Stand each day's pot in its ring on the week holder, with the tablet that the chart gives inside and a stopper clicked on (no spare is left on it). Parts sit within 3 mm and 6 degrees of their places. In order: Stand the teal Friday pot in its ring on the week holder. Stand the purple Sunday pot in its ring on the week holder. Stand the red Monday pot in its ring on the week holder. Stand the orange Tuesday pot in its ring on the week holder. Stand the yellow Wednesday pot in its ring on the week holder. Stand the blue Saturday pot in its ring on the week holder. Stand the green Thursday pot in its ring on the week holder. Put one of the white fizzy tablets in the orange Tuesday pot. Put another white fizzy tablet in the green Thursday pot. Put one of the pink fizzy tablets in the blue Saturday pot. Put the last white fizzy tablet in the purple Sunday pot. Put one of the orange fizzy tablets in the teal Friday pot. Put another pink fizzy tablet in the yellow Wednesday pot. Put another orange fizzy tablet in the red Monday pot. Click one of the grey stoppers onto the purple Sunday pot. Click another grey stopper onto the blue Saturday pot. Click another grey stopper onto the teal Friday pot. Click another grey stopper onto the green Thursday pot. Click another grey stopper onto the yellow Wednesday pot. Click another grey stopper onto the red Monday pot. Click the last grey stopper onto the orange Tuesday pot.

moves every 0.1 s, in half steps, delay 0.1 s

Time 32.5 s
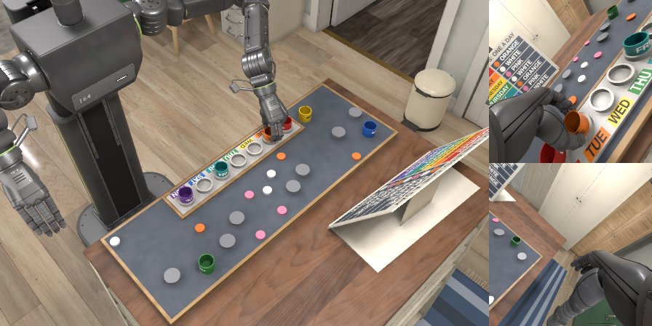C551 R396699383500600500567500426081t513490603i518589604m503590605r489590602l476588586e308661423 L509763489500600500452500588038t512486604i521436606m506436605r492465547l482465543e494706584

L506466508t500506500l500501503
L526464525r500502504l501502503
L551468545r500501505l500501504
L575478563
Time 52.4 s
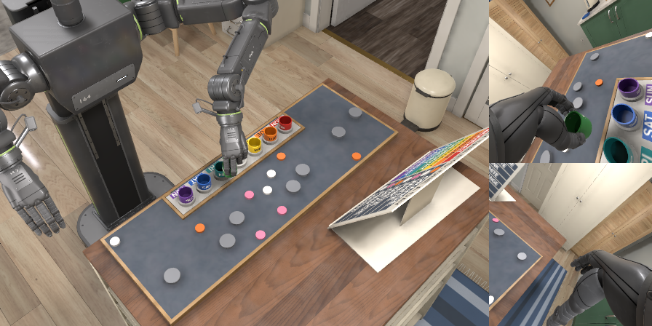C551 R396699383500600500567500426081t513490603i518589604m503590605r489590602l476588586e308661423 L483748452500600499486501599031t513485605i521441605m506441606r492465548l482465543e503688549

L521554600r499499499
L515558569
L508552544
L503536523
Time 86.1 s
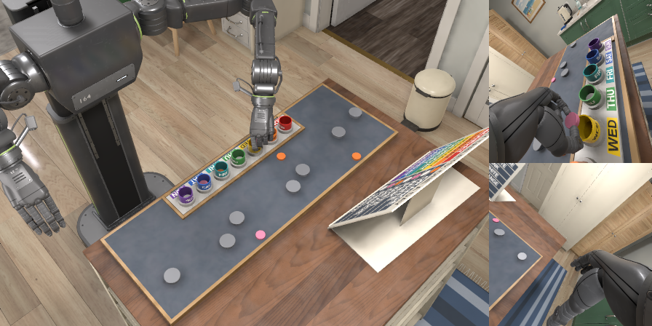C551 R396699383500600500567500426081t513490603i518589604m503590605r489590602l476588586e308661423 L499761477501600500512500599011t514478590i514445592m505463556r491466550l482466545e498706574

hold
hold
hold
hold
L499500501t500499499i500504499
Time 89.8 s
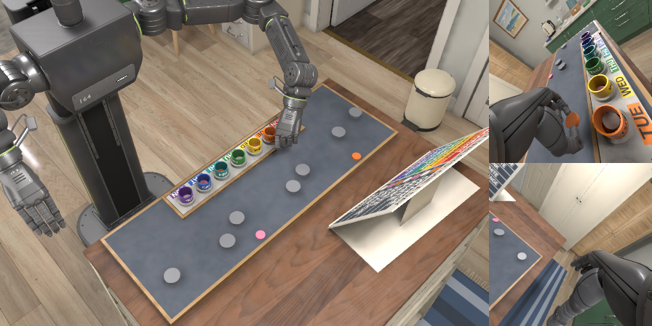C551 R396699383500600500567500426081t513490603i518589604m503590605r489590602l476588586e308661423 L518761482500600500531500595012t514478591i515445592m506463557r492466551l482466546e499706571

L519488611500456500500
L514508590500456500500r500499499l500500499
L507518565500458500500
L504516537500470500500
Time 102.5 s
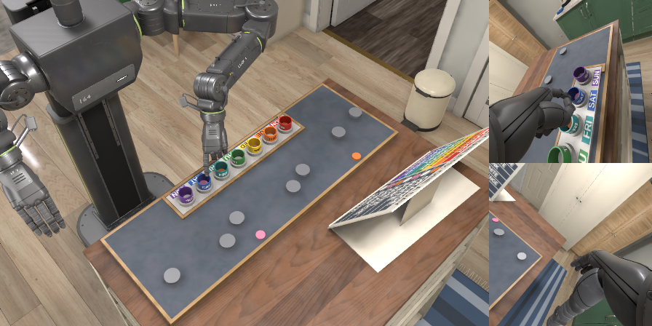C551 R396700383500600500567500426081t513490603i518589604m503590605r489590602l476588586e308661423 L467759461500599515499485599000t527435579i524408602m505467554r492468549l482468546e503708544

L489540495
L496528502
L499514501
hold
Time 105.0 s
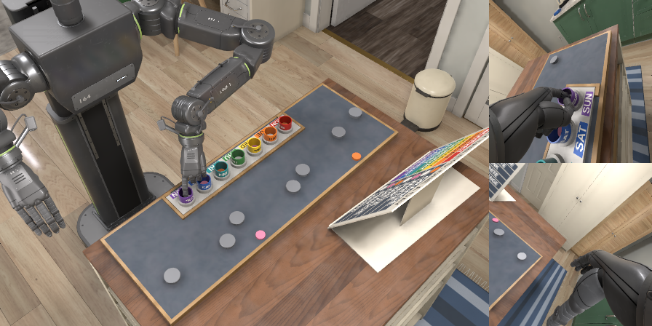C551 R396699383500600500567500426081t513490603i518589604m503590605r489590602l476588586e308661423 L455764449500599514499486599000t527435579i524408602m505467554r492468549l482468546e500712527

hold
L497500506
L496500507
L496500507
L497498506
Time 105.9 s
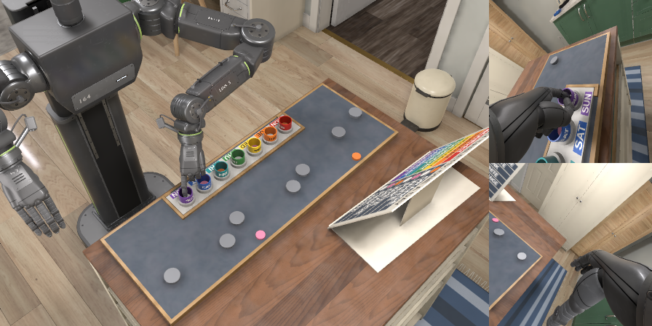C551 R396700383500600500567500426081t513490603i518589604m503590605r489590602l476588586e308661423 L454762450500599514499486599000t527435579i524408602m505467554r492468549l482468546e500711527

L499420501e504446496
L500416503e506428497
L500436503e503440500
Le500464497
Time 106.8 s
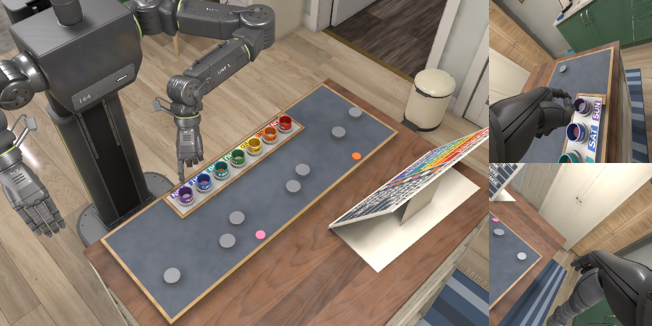C551 R396700383500600500567500426081t513490603i518589604m503590605r489590602l476588586e308661423 L454748450500599514499486599000t527435579i524408602m505467554r492468549l482468546e501700527

Lt499513513i499501501m500501510
Lt495537526i497502502m500491534r500500501l500500501
Lt490559523i496503502m500465547r500499503l500500502
Lt487561510m501446537r500498505l501499503
Lt490542499m501459516l501500502
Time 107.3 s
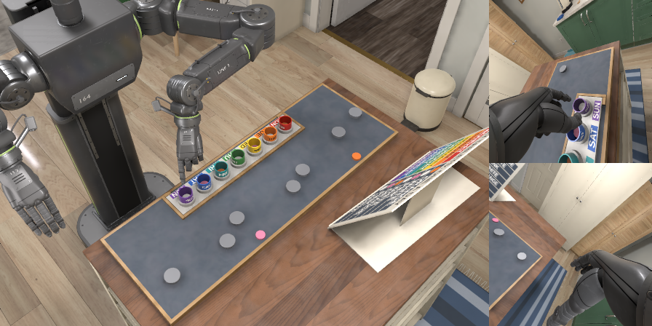C551 R396700383500600500567500426081t513490603i518589604m503590605r489590602l476588586e308661423 L454748450500599514499486599039t521480607i521410604m505447598r492468551l481468547e501700527

Lm500474502l501500501
Lr500500501l500500501
Lr500500501l500499501
hold
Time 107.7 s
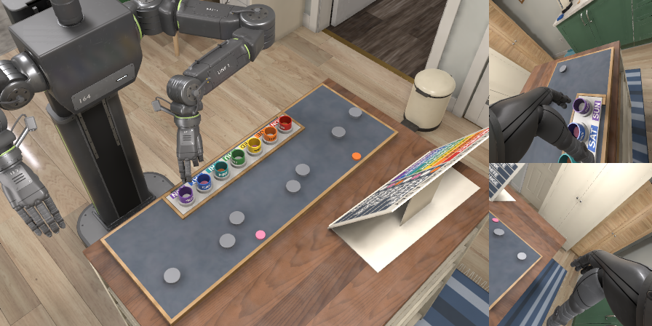C551 R396700383500600500567500426081t513490603i518589604m503590605r489590602l476588586e308661423 L454748450500599514499486599081t513510603i520411604m505410605r492467555l482468549e501700527

L497498489t499495501i500508501m500506500
L495496465t500489501i500514501m500512500
L492502432497500500500t500487501i500513500m500512500
L489514401494500500500t500488500i500509500m500512500
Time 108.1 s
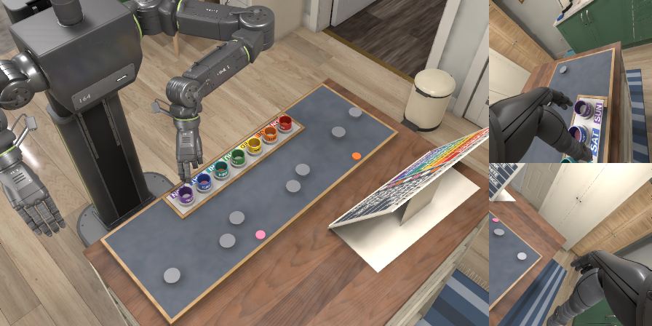C551 R396699383500600500567500426081t513490603i518589604m503590605r489590602l476588586e308661423 L454748445500599514499486599065t513500605i520424605m505421605r492467555l482467550e500700522

L487524380492500500500t500496500m500505500
L485532367490500499500t500496500m500505500e452520402
L483534363489500500500t500495500i500503500m500502500e442524398
L483536360487500499500t500498500i500501500e433528399
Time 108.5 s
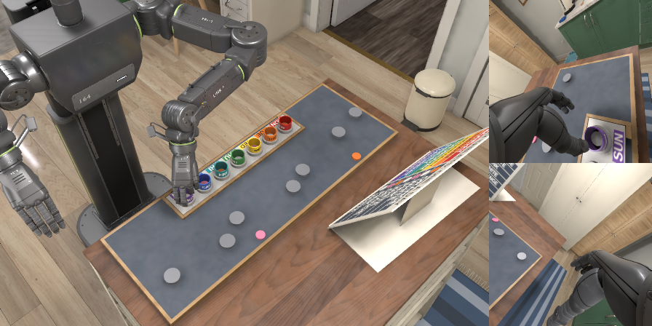C551 R396700383500600500567500426081t513490603i518589604m503590605r489590602l476588586e308661423 L452752425500599511499489599052t513493605i520429605m505428605r492467555l482467550e493703508

L483536360487500499500t500498500i500502500m500502500e427530403
L483536360487500499500t500501500i500499500m500501500e418528406
L483536360487500499500
L483536363486498500500
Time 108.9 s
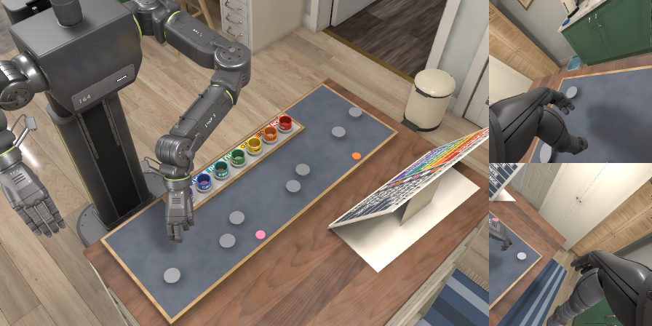C551 R396700383500600500567500426081t513490603i518589604m503590605r489590602l476588586e308661423 L450758402500600506500494600051t513492605i520429605m505429605r492467555l482467550e481707492

L487534374487498499500
L488530393
L491524422
L495514456496500499500
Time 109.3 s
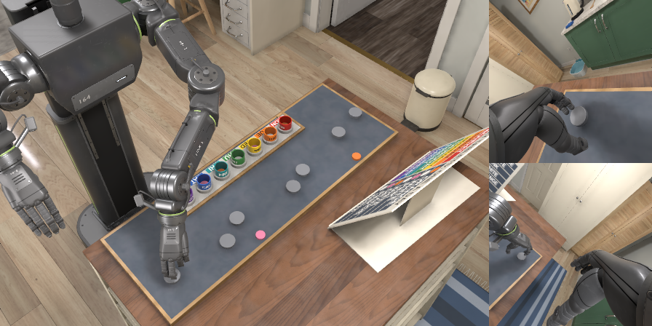C551 R396700383500600500567500426081t513490603i518589604m503590605r489590602l476588586e308661423 L448763384500600502499498600051t513493605i520429605m505429605r492467555l482467550e464712480

hold
hold
hold
hold
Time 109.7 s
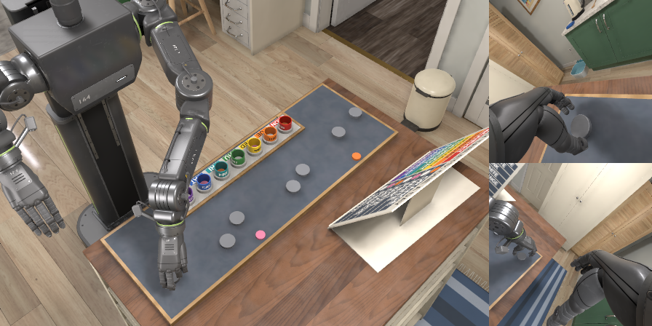C551 R396699383500600500567500426081t513490603i518589604m503590605r489590602l476588586e308661423 L447764381500600501499499600051t513493605i520429605m505429605r492467555l482467550e460712478

hold
L499510504t500495500i500505500m500505500
L499520504
L499526504i500505500m500505500
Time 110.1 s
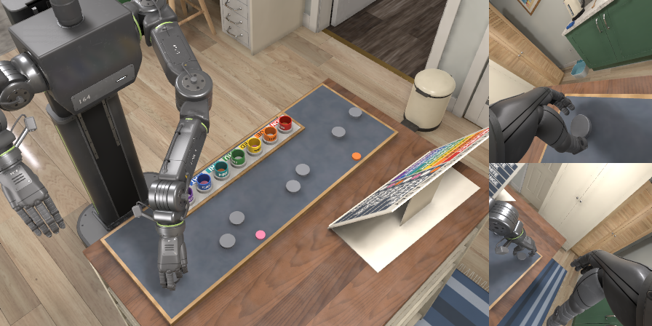C551 R396700383500600500567500426081t513490603i518589604m503590605r489590602l476588586e308661423 L447766381500600500499500600044t513489605i520433605m505433606r492467555l482467550e460713478

L500522503t500496500i500505500m500505500
L500514503t500496500i500505500m500505500
Lt500496500i500505500m500505500
Lt500501500i500501500
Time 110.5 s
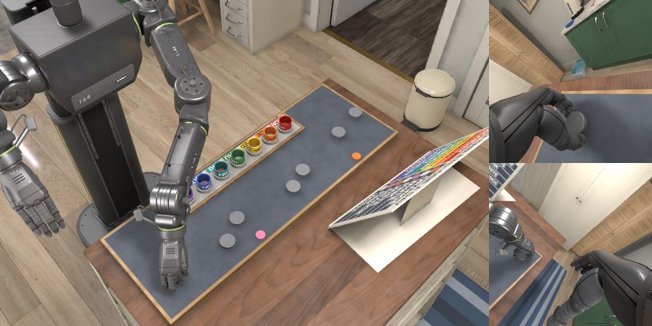C551 R396700383500600500567500426081t513490603i518589604m503590605r489590602l476588586e308661423 L447768381500600500499500600036t513487605i520438606m505438606r492467555l482467550e459715478

L499498507t500494499i499503499m500503499
L500492517t501486498i499506499m500505498r500500498l501500498
L502484530t501480496i499508498m500507497
L506476555r500500497l501500498
L508470582t501481496i499510498m500509497l501500498e592480554
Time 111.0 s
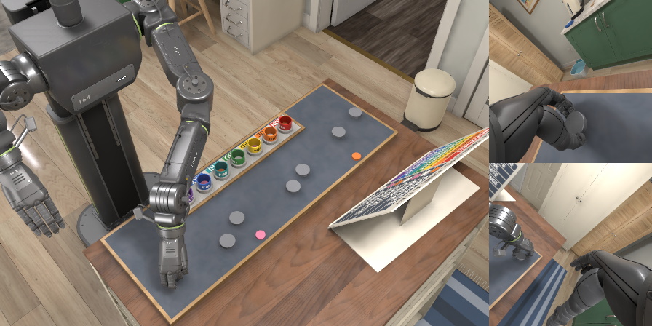C551 R396700383500600500567500426081t513490603i518589604m503590605r489590602l476588586e308661423 L447767383500600500499500600034t513485604i520438605m505439605r492467553l483467548e465714481

L510466609r500500498e608474575
L511462628r500500498l500500498e608468583
L511462640
L511460643r500500498l500500498
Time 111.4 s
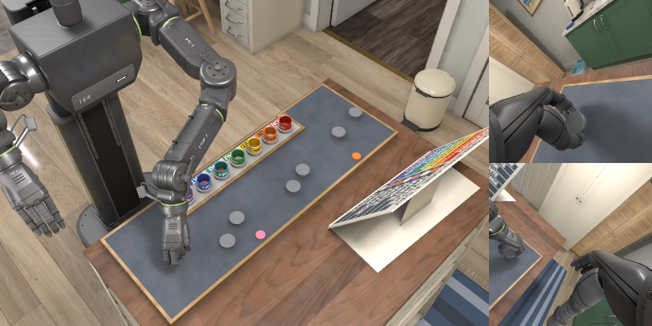C551 R396700383500600500567500426081t513490603i518589604m503590605r489590602l476588586e308661423 L449762399501600499499501600034t513485605i520439605m505439605r492467551l483467546e482710493

L513462644501500501500
L512462641
L511468634m500509498r500499498l500499499
L509480621
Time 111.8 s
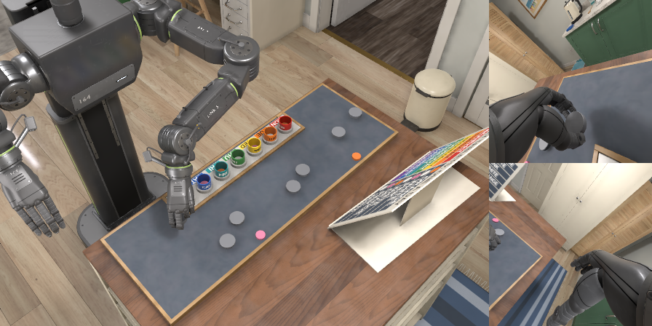C551 R396700383500600500567500426081t513490603i518589604m503590605r489590602l476588586e308661423 L451756421500600499499501600034t513485605i520439605m505439605r492467549l482467544e494707509

L507496595
L505510568
L503514541
hold
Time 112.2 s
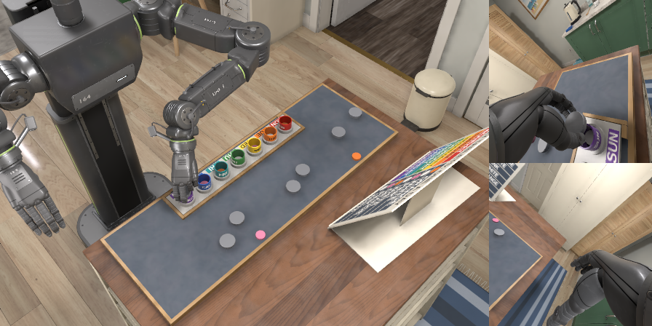C551 R396699383500600500567500426081t513490603i518589604m503590605r489590602l476588586e308661423 L451756435500600499499501600034t513485605i520439605m505439605r492466548l482466544e498707519

Lr500499499l500499499
hold
hold
hold
L501500501r499499500
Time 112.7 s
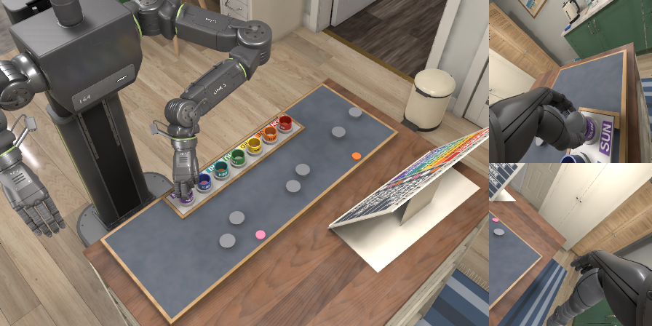C551 R396700383500600500567500426081t513490603i518589604m503590605r489590602l476588586e308661423 L452757437500600500499500600034t513485605i520439605m505439605r492465547l482465543e498708520

L503504503
L503510503e500498500
L502516504
L500516503
L500512503
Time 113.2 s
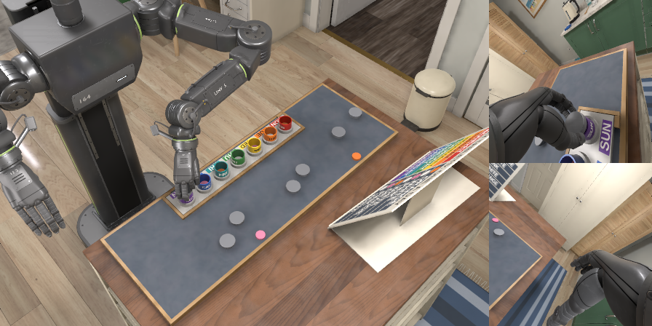C551 R396699383500600500567500426081t513490603i518589604m503590605r489590602l476588586e308661423 L452759437500600500499500600034t513485605i520439605m505439605r491464547l482465543e498708520

hold
L500504503
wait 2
L500506503t502470491i499515497m500514495l500500501
L500510503t505458481i498522493m500521491
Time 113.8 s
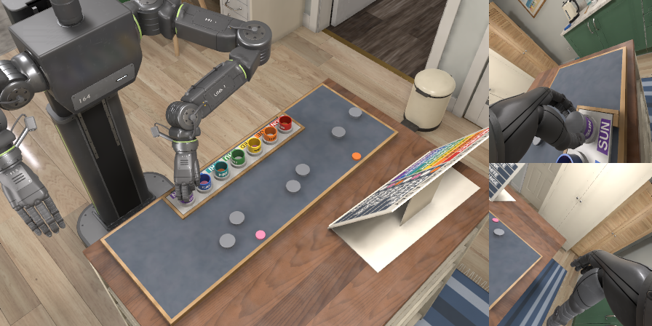C551 R396700383500600500567500426081t513490603i518589604m503590605r489590602l476588586e308661423 L452760437500600500499500600033t513485604i520439605m505440605r491464547l482465543e498708520

L500516503t505457480i497522493
L500520503t505456479i496523492m499522490
L500524503m498523490l500500499
L501526501i497524492
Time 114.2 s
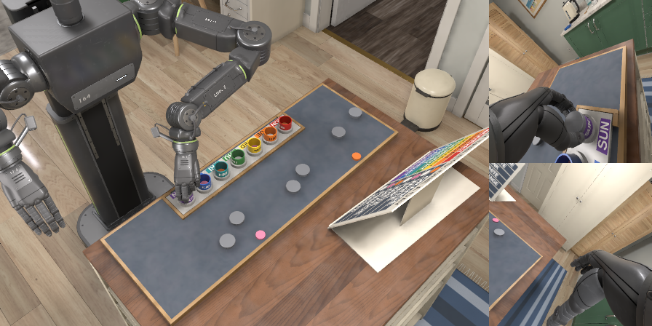C551 R396699383500600500567500426081t513490603i518589604m503590605r489590602l476588586e308661423 L452760437500600499499501600032t512484604i520439605m505440605r491464547l481465543e498709520

L501526501
hold
hold
hold
L503512503t504465487i497517495m501516494
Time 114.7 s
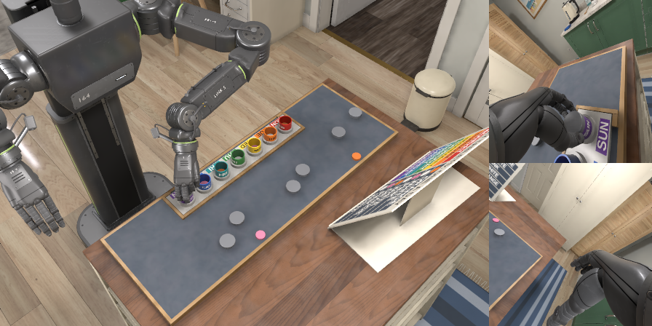C551 R396699383500600500567500426081t513490603i518589604m503590605r489590602l476588586e309661423 L452761436500600499499501600031t512484604i521441605m503441604r491464547l481465543e498709520

L503502503t501487498i499506499m501506499
L503500503t500501500i500499500m500500501
L502500504i500499500m499499500
L502498504t500500499i500498500m499498500
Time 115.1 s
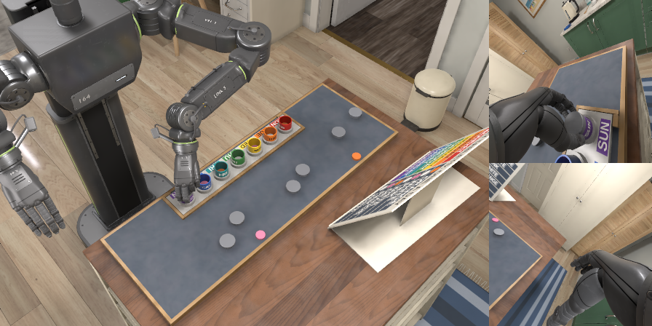C551 R396700383500600500567500426081t513490603i518589604m503590605r489590602l476588586e308661423 L452761436500600500499500600036t512487604i521439605m503439605r491464547l481465543e498709520

Lt500501500i500498500m500498500
L499494504t500505500i500495500m500494500r500501501l500500501
L500490503t501509500i500489500m501489501r500501504
L501476501t501506500i499492500r500501503l500501503
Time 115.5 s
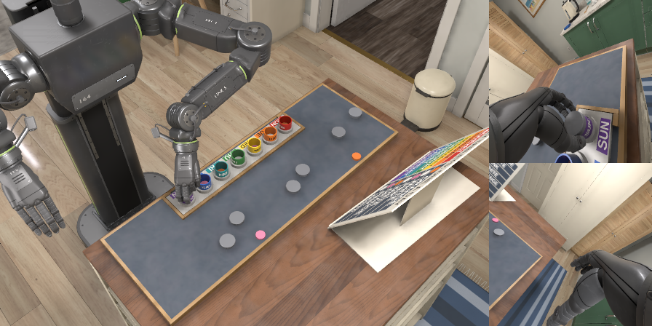C551 R396699383500600500567500426081t513490603i518589604m503590605r489590602l476588586e308661423 L452760437500600500499500600047t512492604i521432605m503433605r491465549l481465543e498709520

L504462496t501502500i499496500m502496500r500501506l501502505
L521452478t500499500m501500500
L538454456m501501500r500500504l501500503
L558472433t500499500l501500501e489478471
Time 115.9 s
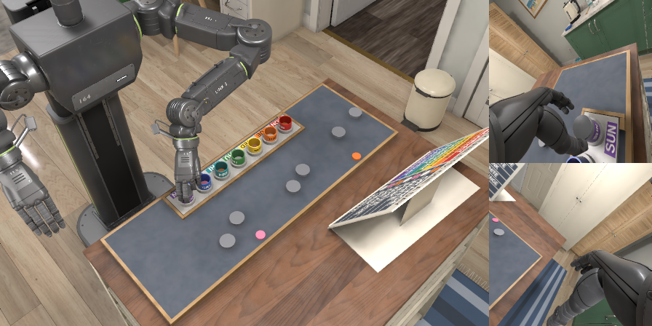C551 R396699383500600500567500426081t513490603i518589604m503590605r489590602l476588586e308661423 L455754434500600500499500600053t513494604i520428605m505429605r491466555l482467548e498705519

L571496416l500500501
L580522410l500500501
L582538407l500500501
L580548410
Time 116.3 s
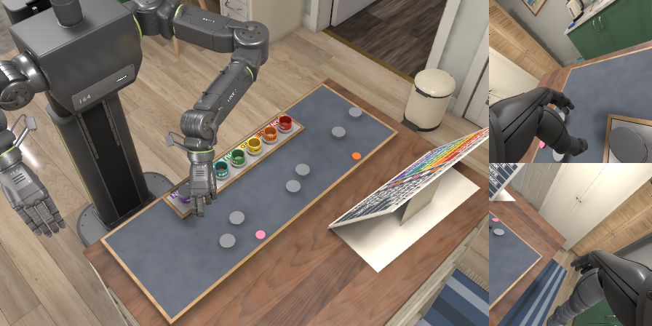C551 R396700383500600500567500426081t513490603i518589604m503590605r489590602l476588586e308661423 L466755420500600501499499600052t513493604i520428605m505429605r491466555l482467549e495705512

L575550414
L567546426
L555538439
L536526462
